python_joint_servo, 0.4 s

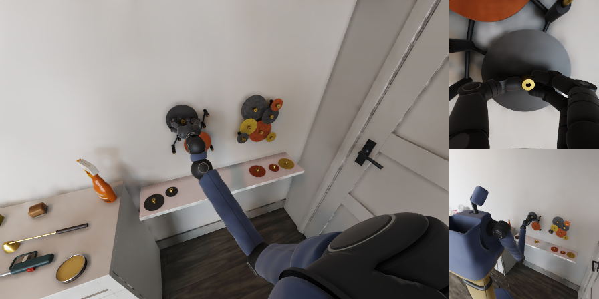R joints 18 8 -10 115 20 -43 -92, 948 -261 452, 99 -13 0, 13 99 1, 12, tips 0 -15 157, 15 22 160, -15 18 159. Torso joints 937. Base. Head -30 38. Camera 133 -48 885, 68 -39 -62, -50 -87 0
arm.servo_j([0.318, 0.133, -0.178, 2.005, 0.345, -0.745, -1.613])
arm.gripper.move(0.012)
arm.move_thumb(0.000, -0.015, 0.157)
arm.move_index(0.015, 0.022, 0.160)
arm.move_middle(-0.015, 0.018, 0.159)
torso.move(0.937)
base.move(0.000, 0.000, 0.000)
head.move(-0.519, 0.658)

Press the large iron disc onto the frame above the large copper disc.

arm.servo_j([0.315, 0.131, -0.180, 2.011, 0.351, -0.748, -1.618])
arm.gripper.move(0.020)
arm.move_thumb(0.000, -0.020, 0.158)
arm.move_index(0.015, 0.026, 0.161)
arm.move_middle(-0.015, 0.022, 0.160)
